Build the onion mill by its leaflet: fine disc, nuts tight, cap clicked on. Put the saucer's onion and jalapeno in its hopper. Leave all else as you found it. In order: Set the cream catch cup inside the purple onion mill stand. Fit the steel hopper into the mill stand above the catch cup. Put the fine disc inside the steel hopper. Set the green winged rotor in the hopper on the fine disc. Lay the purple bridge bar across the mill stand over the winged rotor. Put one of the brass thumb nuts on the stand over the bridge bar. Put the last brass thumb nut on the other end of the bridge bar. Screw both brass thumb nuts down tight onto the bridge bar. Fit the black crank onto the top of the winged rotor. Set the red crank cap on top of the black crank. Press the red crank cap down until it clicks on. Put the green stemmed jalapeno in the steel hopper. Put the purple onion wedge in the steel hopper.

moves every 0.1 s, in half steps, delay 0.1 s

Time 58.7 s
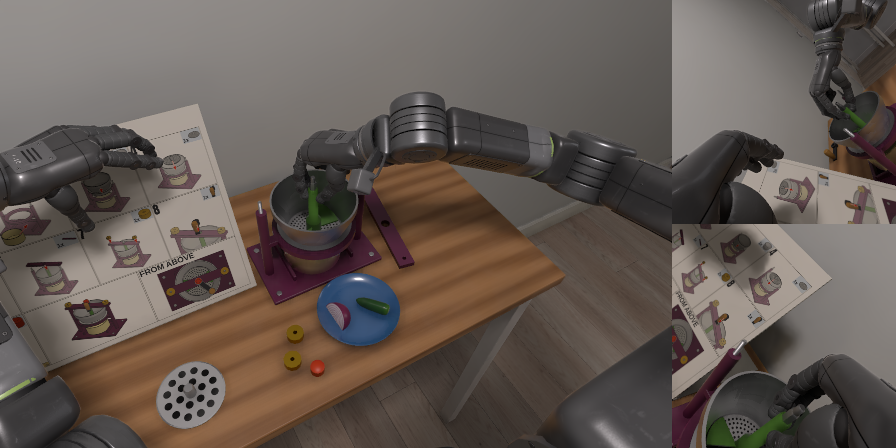C548 R494625377482598510416479550007t514535624i524558626m506556625r490543555l478542551e597609376 L433602352518587546432545442096t515512623i521394624m504394625r487393622l472396602e449610269

Rt501500500i500501500m500499500
R503500500500502500500t500499500m500501500
Rt500499500i500502500m500502500
R503500498500502500500t500498500i500502500m500503500
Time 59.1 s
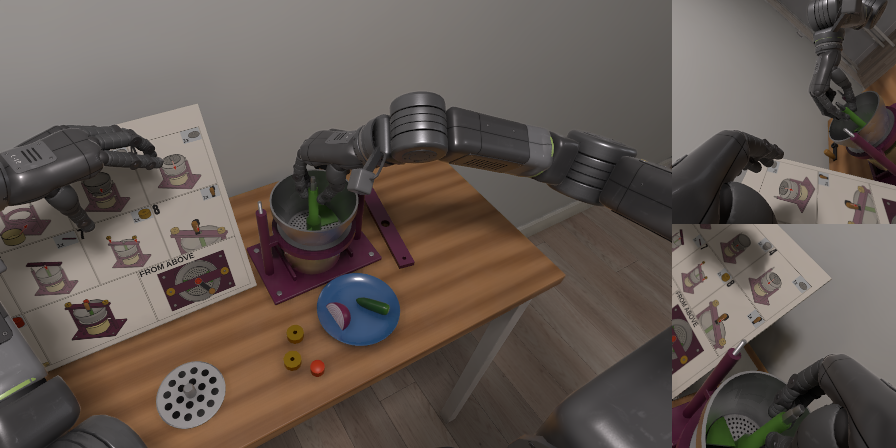C548 R494625377482598510416479550010t515533624i524559626m506557626r490543555l478542551e597609376 L433602352518587546432545442096t515512623i521394624m504394625r487393622l472396602e449610269

R503498498500502500500t500498500i500503500m500503500
Rt500492500i500508500m500509500r500498504l501498502
R502492499i500508500m500510500l500499503
R504484499r500498507l501498505
